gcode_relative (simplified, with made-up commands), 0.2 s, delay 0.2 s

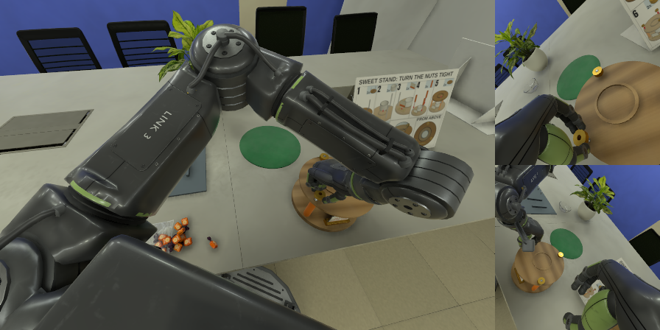R 423 -320 344, -2 -1 -100, 51 86 -2, 36, tips 15 21 125, 23 72 125, 6 73 125, -10 40 66, -22 39 60. L 355 -79 146, -3 4 -100, -81 -59 0, 19, tips 16 -28 124, 23 -61 125, 6 -64 125, -10 -43 56, -22 -42 51. Base. Head 20 50. Camera 93 23 510, 60 22 -77, 34 -94 0

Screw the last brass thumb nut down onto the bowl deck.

T1 G91 G1 X0.0 Y0.0 Z0.0 A0.0 B0.0 C0.0 S36.2
T2 G91 G1 X-0.2 Y-0.4 Z-5.4 A0.0 B0.0 C0.0 S4.2
